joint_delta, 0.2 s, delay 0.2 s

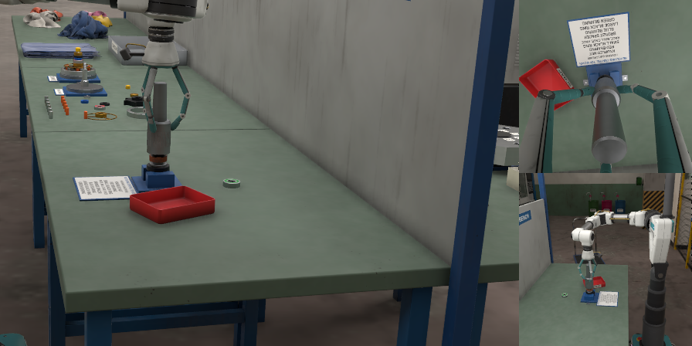R joints 88 28 -96 100 -94 83 -157, 459 -8 152, 0 0 -100, 66 75 0, 47, tips 0 -29 197, 27 15 199, -25 16 198. Torso joints 419. Base. Camera -57 -1966 610, 36 89 -27, 93 -36 5

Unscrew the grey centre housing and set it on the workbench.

R561498539512566557706485t500542483i446467471m553468471 T503 B500500500
